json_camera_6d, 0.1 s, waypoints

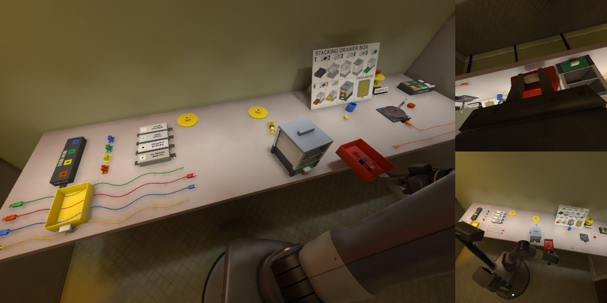R 528 90 576, -22 9 97, -93 28 -23, 31. Base. Camera 613, 0 -64 -77
{"arm": {"position": [0.528, 0.090, 0.576], "rotation": [0.296, 0.955, -0.020, -0.930, 0.283, -0.233], "gripper": 0.031}, "base": [0.000, 0.000, 0.000]}

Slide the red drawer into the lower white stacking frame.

{"arm": {"position": [0.506, 0.117, 0.538], "rotation": [0.282, 0.959, -0.028, -0.937, 0.269, -0.225], "gripper": 0.001}, "base": [-0.001, 0.000, 0.000]}
